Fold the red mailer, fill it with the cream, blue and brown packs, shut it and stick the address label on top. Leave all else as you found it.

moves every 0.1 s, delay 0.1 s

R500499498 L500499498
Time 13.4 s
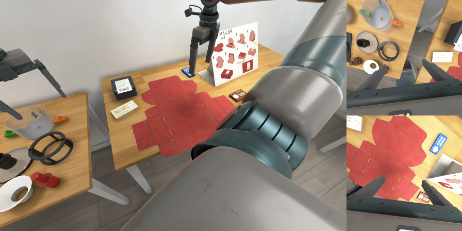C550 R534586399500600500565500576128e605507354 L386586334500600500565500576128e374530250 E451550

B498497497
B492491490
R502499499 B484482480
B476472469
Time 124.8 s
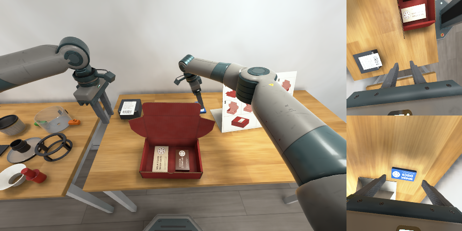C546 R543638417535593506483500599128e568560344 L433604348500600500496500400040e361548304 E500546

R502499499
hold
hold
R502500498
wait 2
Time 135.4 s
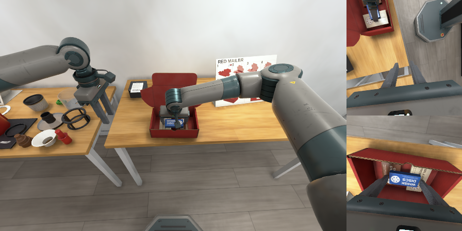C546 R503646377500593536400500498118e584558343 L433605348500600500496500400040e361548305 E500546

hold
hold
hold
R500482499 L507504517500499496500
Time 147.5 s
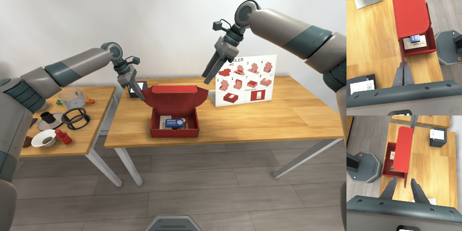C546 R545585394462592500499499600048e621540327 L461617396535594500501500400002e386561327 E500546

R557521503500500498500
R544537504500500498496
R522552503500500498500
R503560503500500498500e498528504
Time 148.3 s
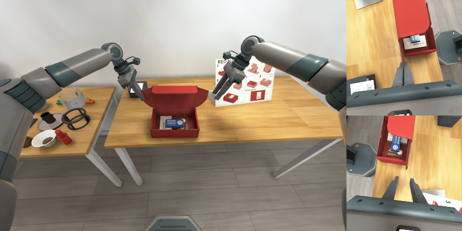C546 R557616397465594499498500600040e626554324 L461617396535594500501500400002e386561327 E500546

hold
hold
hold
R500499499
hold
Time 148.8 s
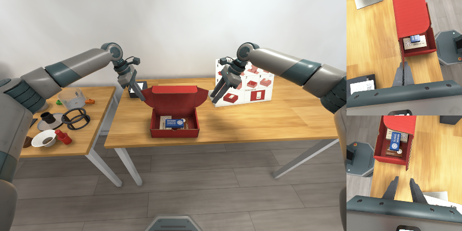C546 R556618397465594500499500600040e626555325 L461617396535594500501500400002e386561327 E500546

hold
R499499499
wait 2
R488498499
R477498500
R467498501
R467498501500499499500
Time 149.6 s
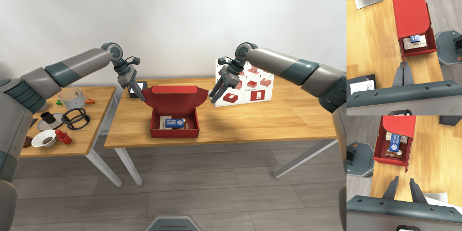C546 R552617397465594500499500600040e622556327 L461617396535594500501500400002e386561327 E500546

R476498500
hold
R496499499
R499499499500500500494
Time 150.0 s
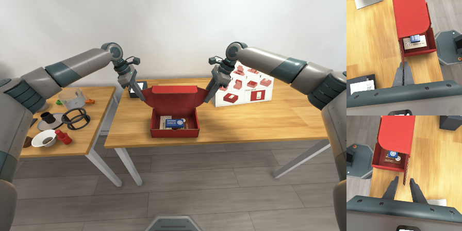C546 R545617397466594499498500600040e619555329 L461617396535594500501500400002e387561327 E500546

hold
R499499499500500500494
hold
R500499499500500500494
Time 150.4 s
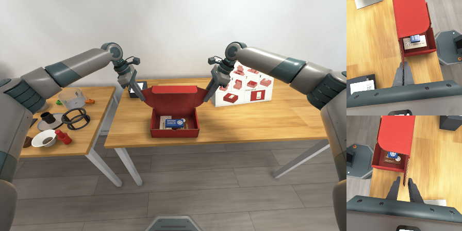C546 R544617397466594499498500600028e618556329 L461617396535594500501500400002e386561327 E500546

hold
R500499499500500500494
hold
R500499498500500500494
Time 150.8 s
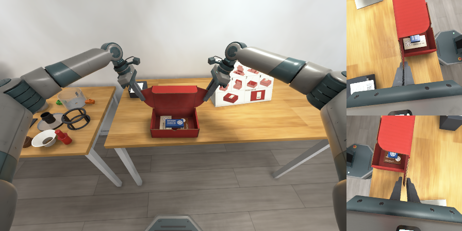C546 R544617397466594499498500600016e618556329 L461617396535594500501500400002e386561327 E500546

hold
R500499499501500500497
hold
R500499499500500500497
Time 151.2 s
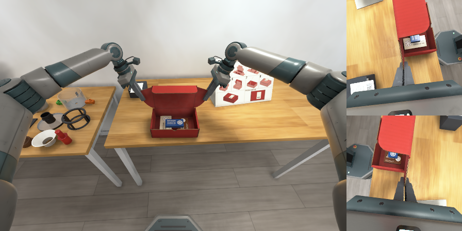C546 R544617397466594499498500600004e619556329 L461617396535594500501500400002e386561327 E500546

hold
R500499498500502500500 L500499498500500500500
R500499495500509500500e505496497 L501499496500496500500
R499499491501516500500 L501499494500491500500
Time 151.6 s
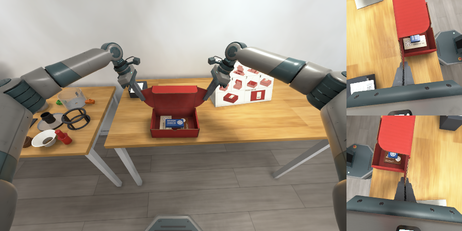C546 R544617397466594500499500600002e619555329 L461617395535594500501500400002e386561327 E500546

R499499489500522500504 L501499493500488500500
R498498487500524500500 L502499492500486500500
R497498487500525500500 L502499491499483500500
R496498487500525500500 L503499489499479500500
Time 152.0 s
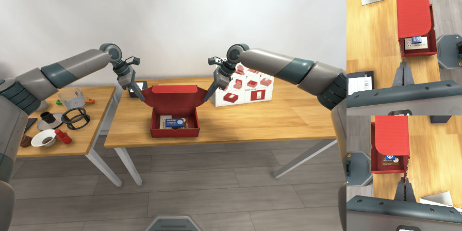C546 R544617394467594508523500597002e625553325 L461617394534594506515500401002e382561324 E500546

R494498488500526500500 L504498488499476500500e491495494
R493498488500526500500 L504499487499475500500
R492499489500525500500 L505499488500475500500
R492499489500525500500 L506499488499475500500
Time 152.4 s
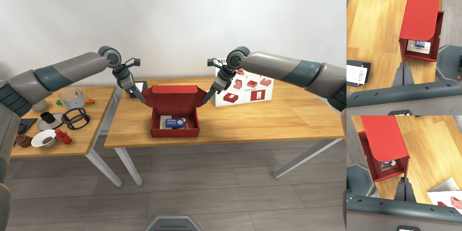C546 R543617390471594518551499586002e628552323 L462617390532594515541500409002e378560322 E500546

R492499490500525500500 L507499489499475500500
R491498490500525500500 L508498489499475500500
R490498491500525500500 L509498490499475500500
R489499491501525500500e489494508 L509498490500475500500
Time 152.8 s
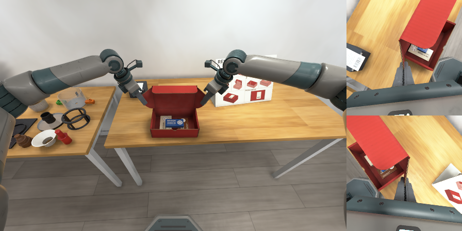C546 R540617387477594525573500568002e627551324 L464617387526594523566500424002e378560321 E500546

R489499492502524500500 L510499491500475500500
R489500492503524501500 L510499491500475500500
R489501491505523501500 L511499492500475500500
R489502491507523501500 L511500491502475500500
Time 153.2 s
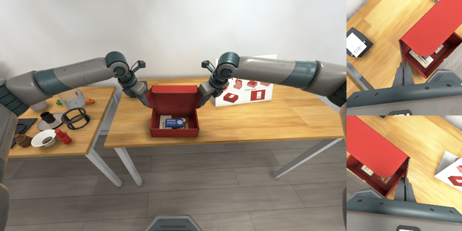C546 R537617385485594532590499544002e623549326 L467617384519593530585501447002e381559323 E500546

R488503492509523501500 L512501491503476499500e517499511
R488504493510523502500 L512502491505476499500e515502510
R488505493512522502500 L512502491506477498500
R489507492513520503500 L512503491507477497500
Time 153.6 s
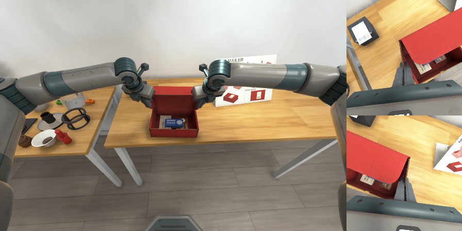C546 R534618382494590542598499518002e619551330 L470618382509591540596503473003e385560327 E500546

R492510491517516503500 L511504492508478497500
R494513491521511502500 L511505492509480496500
R497516490524506501500 L509508491513484496500
R498519490524502500500 L507510490517488497500
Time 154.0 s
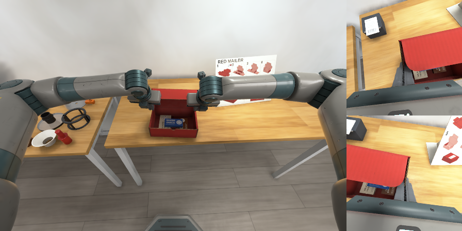C546 R531621380500580560600501499003e615558331 L474620380500586552600502498003e391565330 E500546

R499521491523500500500 L504512490521493498500
R498520492521500499500e493536499 L502513490522497499500e503528497
R499516494514500499500 L501515491522500499500e501529494
R499511496 L501514492521500500500e503528495
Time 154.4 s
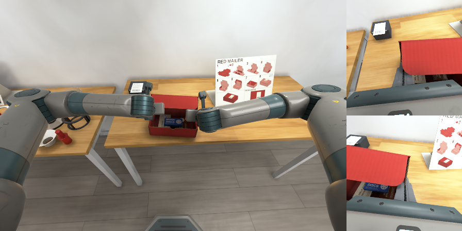C546 R531625378500559581600503499002e613570331 L475624378497570572600499506003e393575329 E500546

L501510493515500500500
hold
R500502498
hold
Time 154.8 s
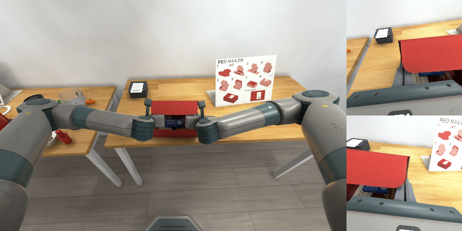C546 R531627377500556583600502499003e613572331 L475628376497559581600497506003e394580328 E500546

L501499500502501501500
hold
hold
L500498500501501501520
L499498498
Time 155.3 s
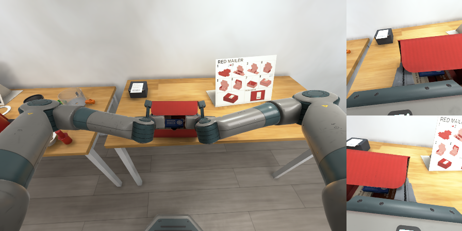C546 R531628377500556583600502499002e613572331 L475628376497558581600497506002e394580328 E500546

L499498486498501501500
L498498473495500500500
L499497463492500500500e502500501
L498497461489500500500e501498501
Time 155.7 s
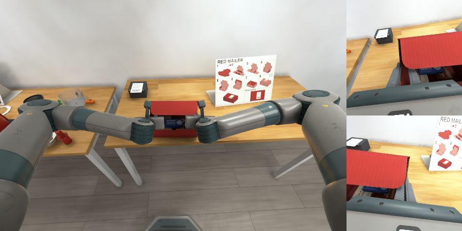C546 R531628377500556583600502499002e613572331 L475628371497561579600498505022e393581327 E500546

L491498470484500500500e491489498
L479499482479500500500e476480491
L461496492476500501500e455470481
L450490496476501500500e446464472
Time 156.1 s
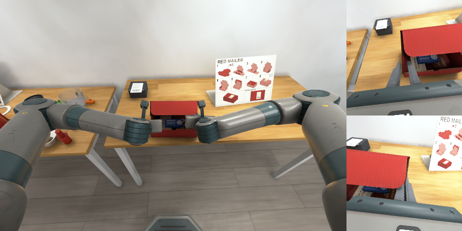C546 R531628377500556583600502499002e613572331 L471627362497574567600499505022e387575325 E500546

L458478497480507502500
L476468497486515504500
L492461497490521505500
L499459498492523506505
